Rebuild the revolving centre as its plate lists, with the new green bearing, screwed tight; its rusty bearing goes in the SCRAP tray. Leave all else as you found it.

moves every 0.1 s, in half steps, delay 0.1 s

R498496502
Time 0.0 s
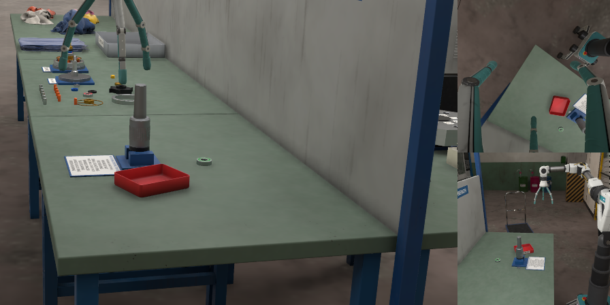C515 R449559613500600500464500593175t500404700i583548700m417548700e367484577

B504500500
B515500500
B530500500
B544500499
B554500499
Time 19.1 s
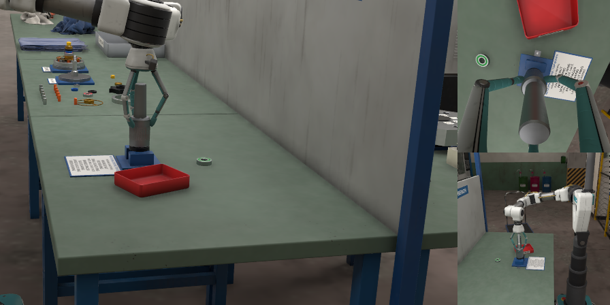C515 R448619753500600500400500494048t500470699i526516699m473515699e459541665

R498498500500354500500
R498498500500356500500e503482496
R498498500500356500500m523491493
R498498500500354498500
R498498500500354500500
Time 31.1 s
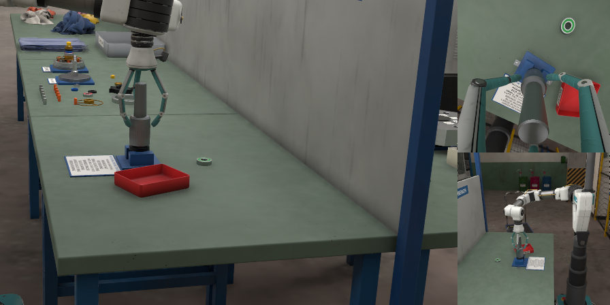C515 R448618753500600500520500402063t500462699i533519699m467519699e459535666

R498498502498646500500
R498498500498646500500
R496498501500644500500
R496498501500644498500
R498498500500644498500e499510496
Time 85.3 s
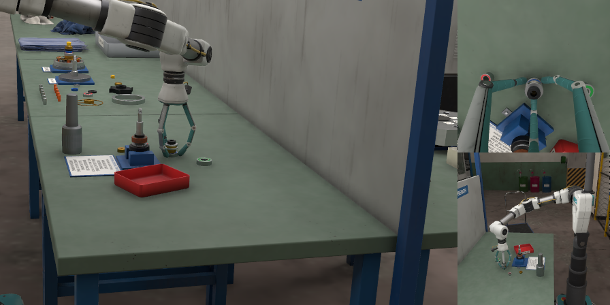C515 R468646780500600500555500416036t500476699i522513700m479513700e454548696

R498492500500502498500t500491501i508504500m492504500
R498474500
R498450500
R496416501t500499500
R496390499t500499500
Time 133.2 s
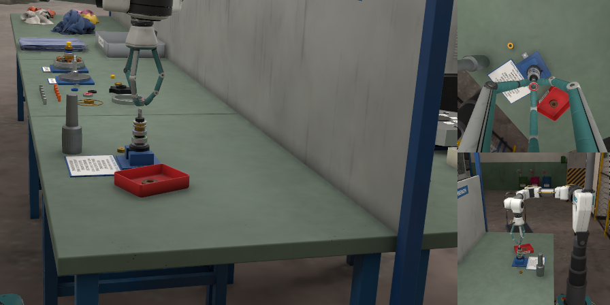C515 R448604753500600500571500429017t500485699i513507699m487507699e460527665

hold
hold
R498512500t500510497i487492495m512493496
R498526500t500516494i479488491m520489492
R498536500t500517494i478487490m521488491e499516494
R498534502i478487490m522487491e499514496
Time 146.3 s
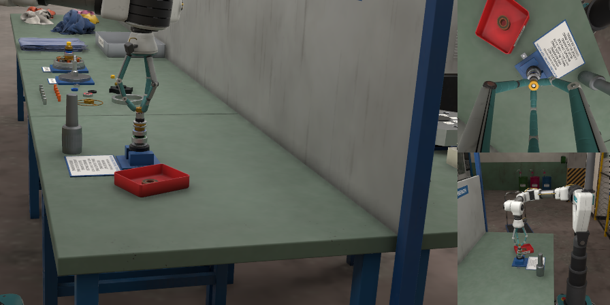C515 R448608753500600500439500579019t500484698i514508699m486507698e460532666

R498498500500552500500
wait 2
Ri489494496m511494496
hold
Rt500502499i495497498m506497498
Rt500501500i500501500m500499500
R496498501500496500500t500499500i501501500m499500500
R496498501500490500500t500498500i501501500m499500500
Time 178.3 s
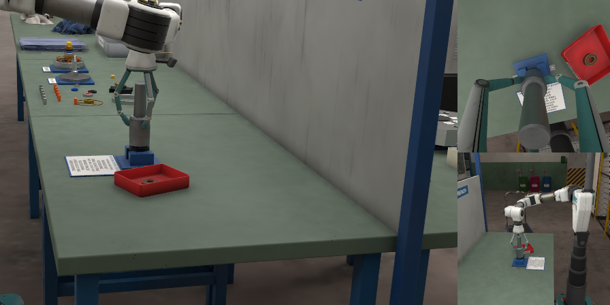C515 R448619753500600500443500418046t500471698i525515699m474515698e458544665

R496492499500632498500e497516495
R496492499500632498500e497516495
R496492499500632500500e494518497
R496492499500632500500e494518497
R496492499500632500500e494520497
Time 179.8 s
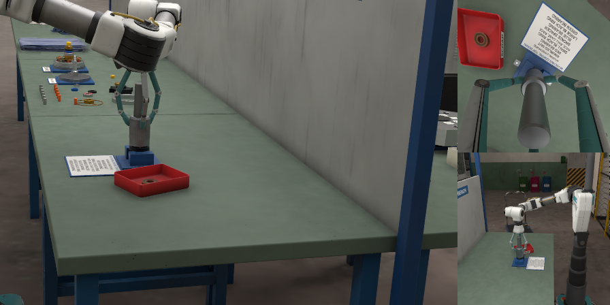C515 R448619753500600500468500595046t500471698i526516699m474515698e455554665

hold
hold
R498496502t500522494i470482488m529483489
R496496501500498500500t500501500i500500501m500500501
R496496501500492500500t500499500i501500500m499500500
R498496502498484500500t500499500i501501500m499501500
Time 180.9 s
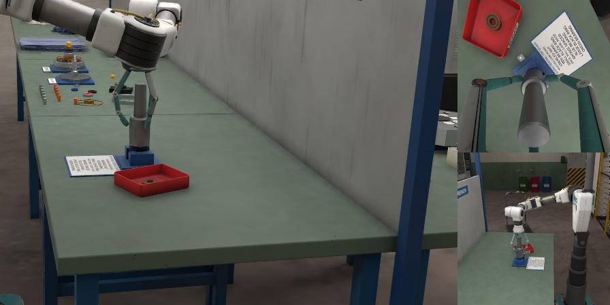C515 R448619753500600500439500579057t500465698i530518699m470517699e456552665

R496498499500358500500t500499501
R498498502500356500500
R498498502500356500500
R498498502500356500500i501500500
R498498502500356500500
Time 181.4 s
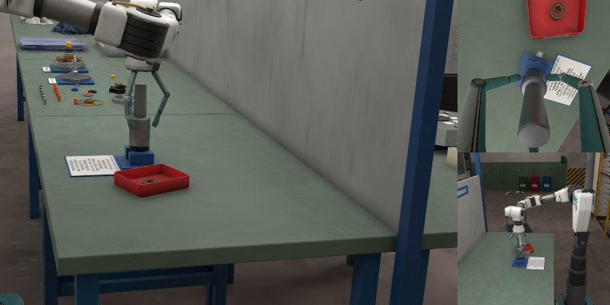C515 R448619753500600500400500491064t500461699i533519699m467519700e457547665

R496498501500356500500
R496498499500354500500
R498498500500354500500
R498498500500354500500
R498498502500356500500
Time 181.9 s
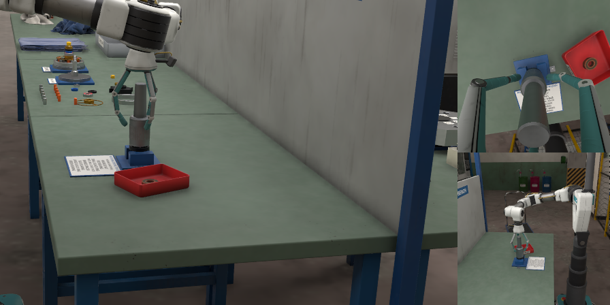C515 R448619753500600500467500406065t500461699i534519699m466519700e458543665

R498498502500356500500
R498498502500356500500
R498498502500354500500
R498498500500354500500
R498498502500356502500
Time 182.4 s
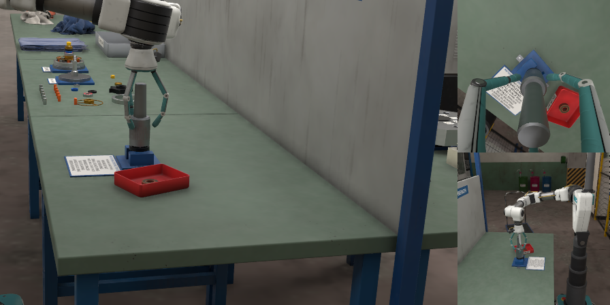C515 R448619753500600500565500424065t500461699i534519699m466519700e459540666

R498498502500356502500e503482496
R498498502500356500500
R498496502500354500500
R496498501500354500500
R496498499500354500500
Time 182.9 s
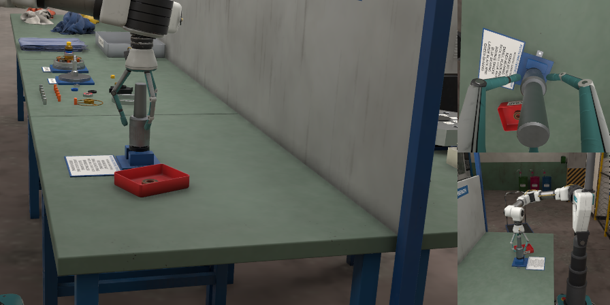C515 R448619753500600500600500507065t500461699i534519699m466519700e459536666

R498498500500356500500
R498498500500356500500
R498498502500364500500
R498498502500402500500
R498498502500446500500
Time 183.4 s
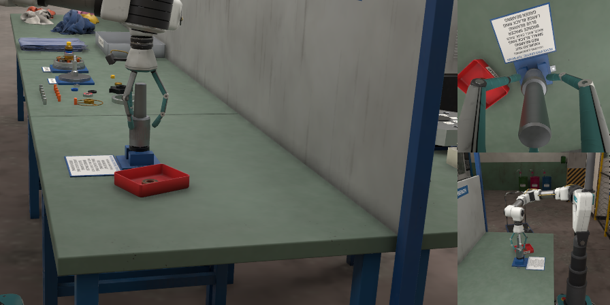C515 R448619753500600500537500593065t500461699i534519699m466519700e460534666

hold
hold
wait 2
Rt500505500i495497500m505497500
R498498502500502500500t500511500i491495500m510495500
R498498502500508500500t500503500i496498500m504498500
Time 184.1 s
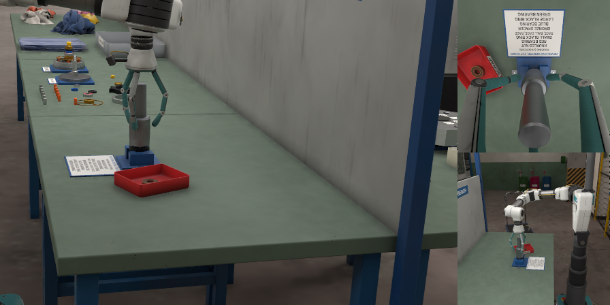C515 R448619753500600500523500597064t500461699i533519699m467519700e460533666

R498498502500516500500t500508498i490494498m510494497
R496498501500538500500t500513496i482490495m517490495
R496498501500564500500t500516496i479488494m521488494
R496498501500596500500i479489494m520488494
R498498502498620500500
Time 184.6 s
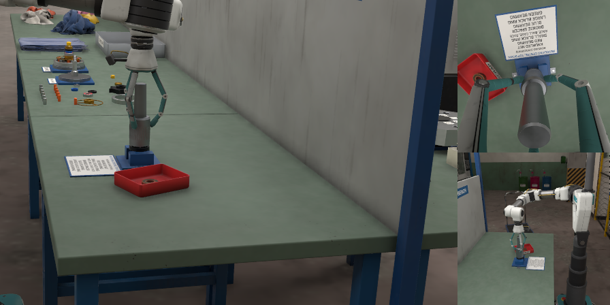C515 R448619753500600500541500591048t500470698i527515699m474516699e460534666

R498498502498636500500e500504500
R498498502498642500500
R498496502500644498500
R498496500500644498500
R498498500500646498500
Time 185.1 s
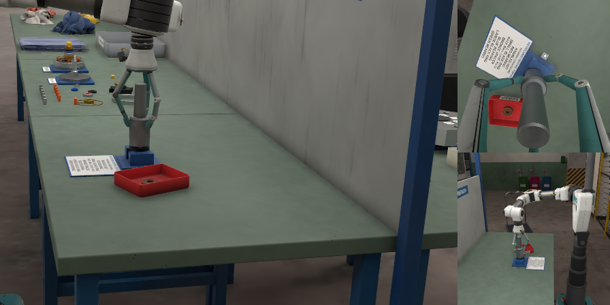C515 R448619753500600500598500522048t500470698i527515699m474515699e459535666

R498498502500646500500
R498498502500646500500
R498498502500644500500
R498498500500644500500
R498498500500646500500
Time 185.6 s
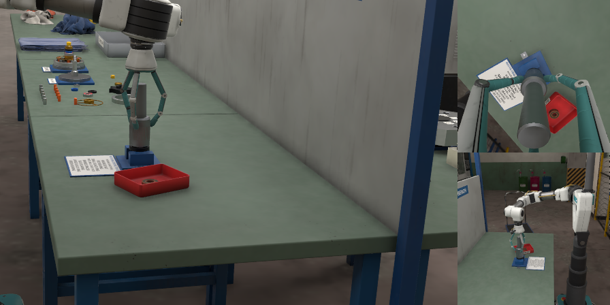C515 R448619753500600500568500427048t500470698i527515699m474515699e459539666

R498498500500646500500
R498498500500646500500
R498498500498644500500
R498498500498644500500
R498498502498646500500
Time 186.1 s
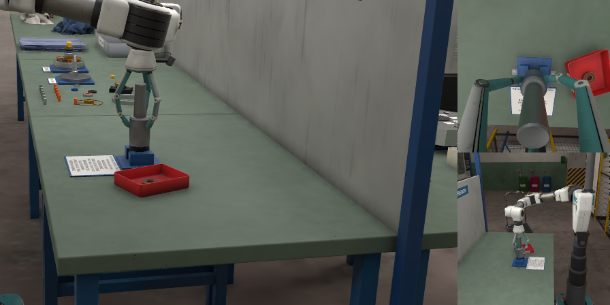C515 R448619753500600500471500404048t500469698i527515699m474515699e458543665

R498498500500646500500
R498498500500646498500e497514495
R498498500500644498500
R498498500500644500500
R498498500500646500500
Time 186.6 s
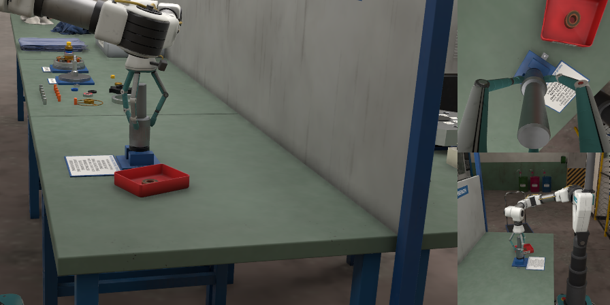C515 R448619753500600500403500477048t500470698i527515699m473515699e457547665

R498498500500646500500
R496498499498646500500
R496498501500644500500
R498498502500638500500
R496498499500598500500
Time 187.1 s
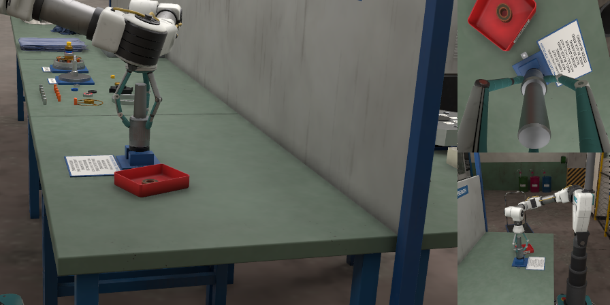C515 R448619753500600500431500572048t500470698i527515699m474515699e456552665

R498496502500554500500
hold
hold
hold
hold
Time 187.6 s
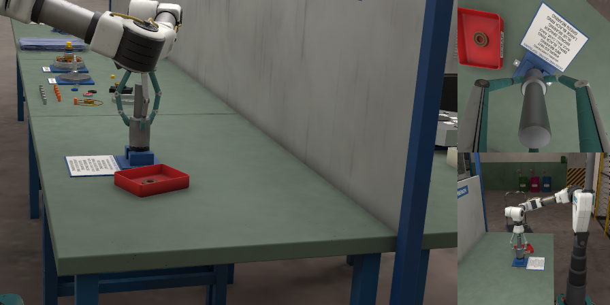C515 R448619753500600500468500595048t500470698i527515699m474515699e455554665

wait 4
Rt500507499i489495498m511494498
R498496502498498500500t500501500i500500501m500500501
R498496502498492500500t500499500i501500500m499500500
R498496502500484500500t500499500i501500500m499501500
R498498500500462500500t500498499i501501499m499501499
R496498499500438500500t500498500i502501500m498502500
R496498499500404500500t500495501i504502500m495503500
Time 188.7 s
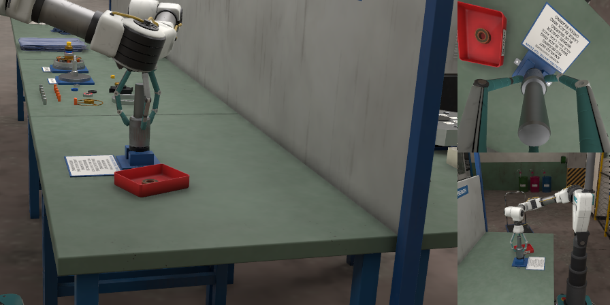C515 R448619753500600500460500591053t500467699i529517700m472517699e455554665

R498498502500380500500i504502500
R498498502500364500500t500497500
R498498502500358500500
R498498502500356500500t500499500
R498498502500356500500
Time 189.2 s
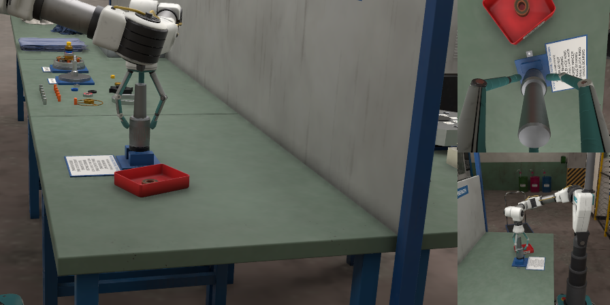C515 R448619753500600500405500532064t500462699i533519699m467519699e456550665

R498498502500356500500
R498498502500356500500e507472495
R498498502502354500500
R496498499500354500500
R498498500500354500500
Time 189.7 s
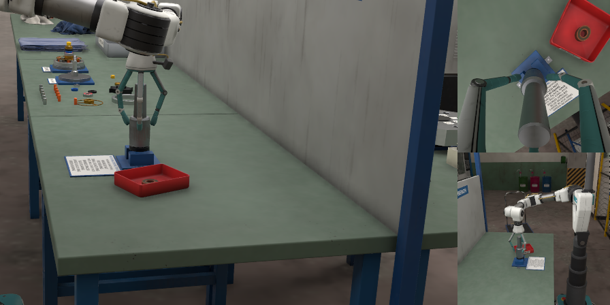C515 R448619753500600500424500435064t500461699i534519699m467519699e458544665

R498498500500356500500
R498498502500356500500
R496498501500356500500
R498498502500356500500
R498498502500354500500
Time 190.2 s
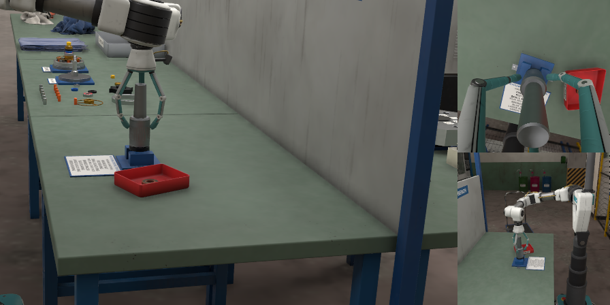C515 R448619753500600500518500402064t500461699i534519699m467519699e459541666

R498498502500354500500
R496498501500354500500
R496498499500356500500
R498496500500356500500
R498496502500356500500
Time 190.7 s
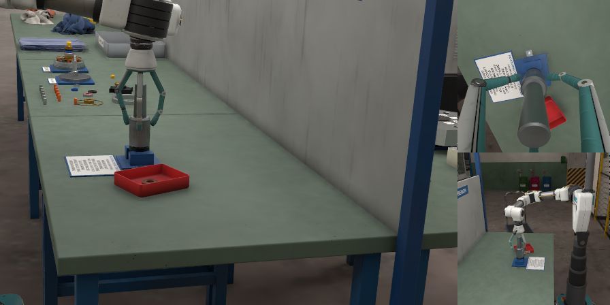C515 R448619753500600500594500466064t500461699i534519699m467519699e459537666

R498498502500356500500
R498498502500354500500
R498498502498354500500
R498498500498354500500
R498498502498364500500
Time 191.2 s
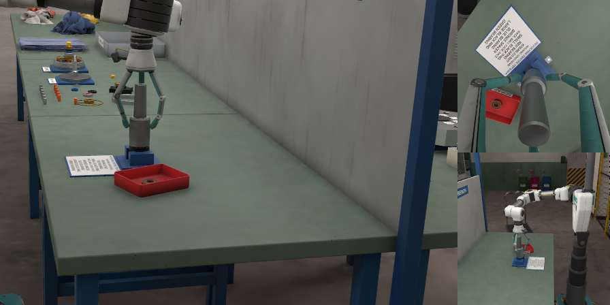C515 R448619753500600500577500564064t500461699i534519699m467519699e460535666

R498498502500402500500
R498498502500446500500
hold
hold
hold
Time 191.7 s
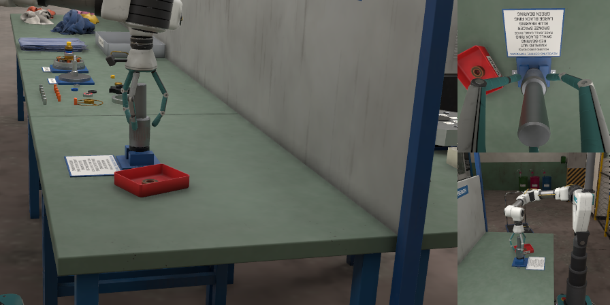C515 R448619753500600500523500597064t500461699i534519699m467519699e460533666

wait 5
Rt500505500i495497500m505497500
R496500501500504500500t500511500i490495500m509494500
R496500501500508500500t500506499i493496499m507496499
R498500502500516500500t500519495i476486492m524486492
R498498500500538500500t500535488i456475481m544475481
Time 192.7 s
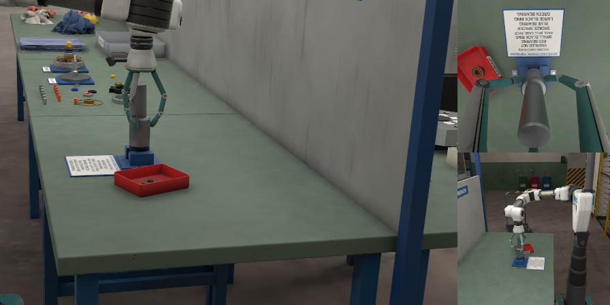C515 R448619753500600500524500597051t500468699i528516700m472516700e460534666

R498498500500562500500t500544482i445469471m555468471e500498498
R498498502500594500500m553468471
R498496502500616500500
R498496502500630500500t500542484i445469471
R498496502500636500500
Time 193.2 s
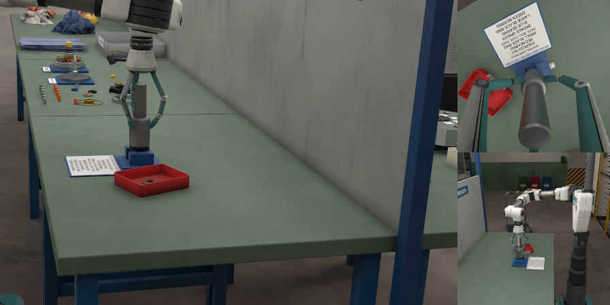C515 R448620753500600500567500575047t500471697i527515699m475516698e460534666

R498496502500638500500
R498498502500638500500
R500498502500638500500
R500496502500638500500
R500498500500638500500
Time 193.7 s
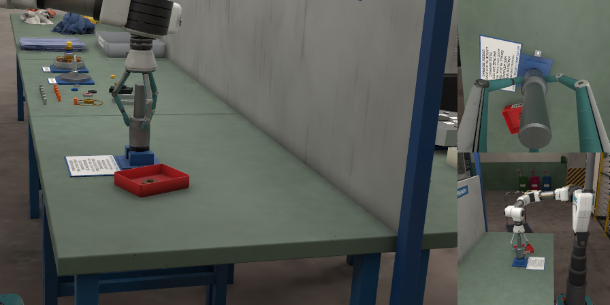C515 R448620753500600500599500486047t500471698i526515699m475516698e459537666

R500498500500638500500
R500496500500638500500
R500498500500638500500
R498498500500638500500
R498498500500638500500
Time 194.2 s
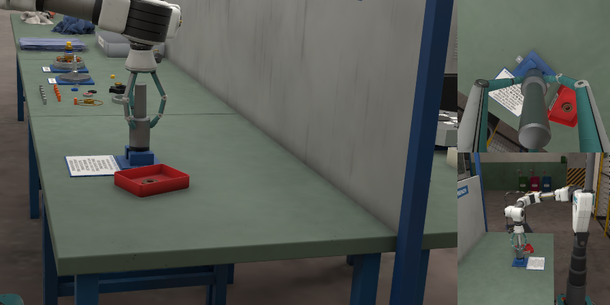C515 R448620753500600500543500410047t500471698i526515699m474515698e459540666

R498498500500638500500
R498498500500638500500e497512495
R498498500500638500500
R498496500500638500500
R496498499500638500500
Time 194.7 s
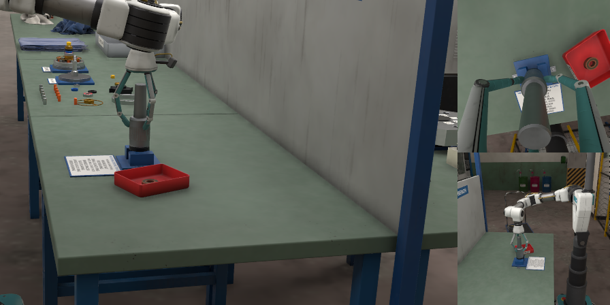C515 R448620753500600500448500415047t500471698i526515699m474515699e458543665

R496498499500638500500
R496498499500638500500
R496498499500638500500
R496498499498638500500
R496498499498638498500
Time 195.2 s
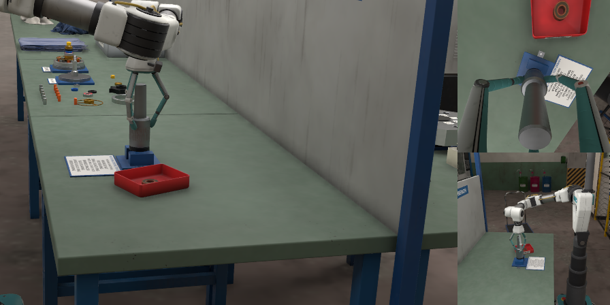C515 R448620753499600500400499497047t500471698i526515699m474515699e457548665

R496498501498638498500
R496496501500634498500
R496498501500608500500
R496498501500580500500
R496498501500558500500
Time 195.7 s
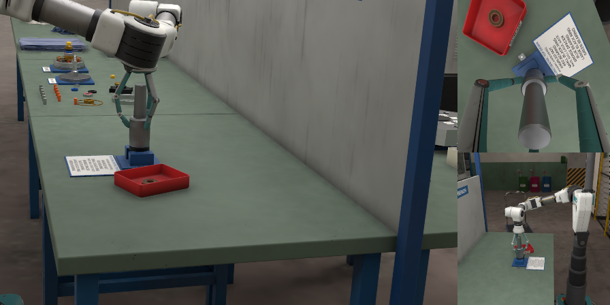C515 R448620753500600500440500580047t500471698i526516699m474516699e455553665

R496498501500546500500
R496498501498532500500
hold
Rt500541485i446469471m554468471
hold
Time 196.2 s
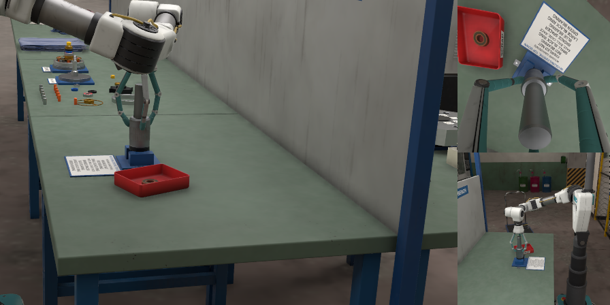C515 R448620753500600500468500595047t500471698i526516699m474516698e455555665

hold
R498498502500498500500t500531490i457476481m542474481
R498496502500496500500t500511497i485491496m515491496
R498498502500492500500t500499500i501500500m500501500
R498498502500484498500t500499500i501500500m499501500
R498498502500462498500t500499500i501501500m499501500
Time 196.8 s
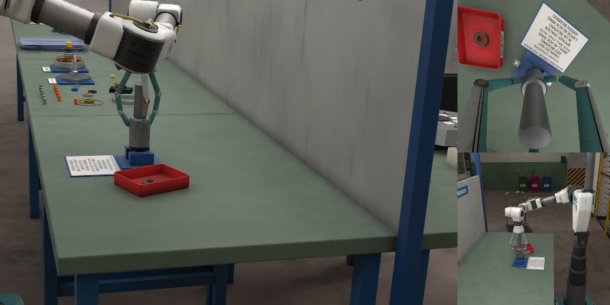C515 R448620753499600500466500594049t500469698i527516699m473516699e455555665

R498498502500438500500t500499500i502501500m499501500
R498498502498418500500t500495500i505502500m496503500
R498498502500404500500t500493501i505502500
R498498502500398500500m497502500e509474497
R498498500500396500500t500498501
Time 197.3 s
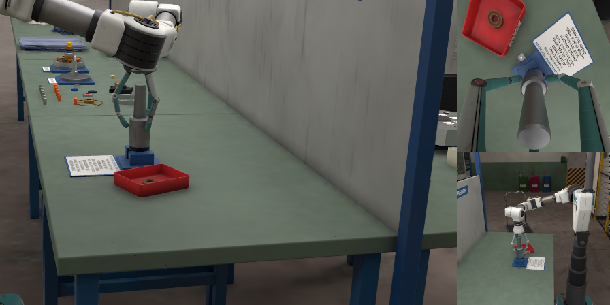C515 R448620753500600500430500571061t500463698i532519699m468519699e455552665

R498498500500396500500i501500501m499501501
R498498500500400500500
R496498501500428500500
hold
R498498502
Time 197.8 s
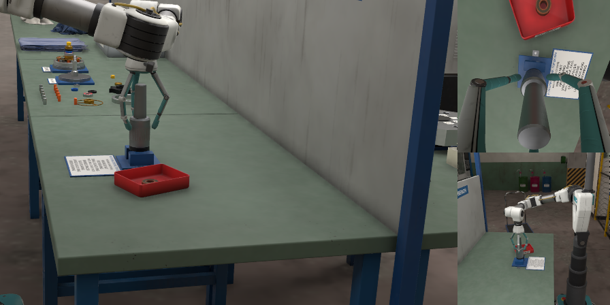C515 R448620753500600500400500508065t500461699i534520700m467520700e457548665

R498496502500496500500
hold
hold
hold
Rt500505501i495497500m505497500
R498498500500504500500t500511501i490494500m510494500
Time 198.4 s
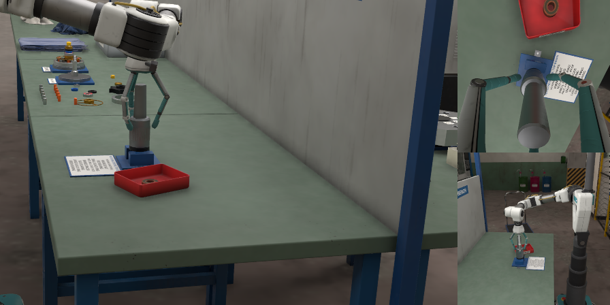C515 R448620753500600500400500502065t500461699i534520700m467520700e457548665

R498498500500508500500t500505499i493496498m507496498
R498498502500514500500t500519494i475486492m525485492
R498498502500524498500t500535487i457475481m544474480
R498498502500534498500t500546482i445469471m556467470
R496496501500540498500t500544482i445469470m554466470
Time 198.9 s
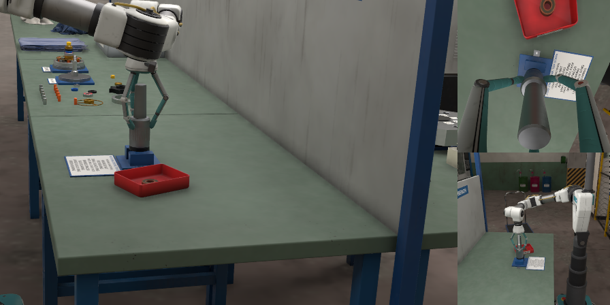C515 R448620753500600500400500509047t500470698i526515699m474517699e457548665

R496496499500544500500t500543483i444470470m553465470
R496496499500544500500
R496496499498546500500m552464470
R496496499498546500500
R496496499498546500500i443472470m552463470
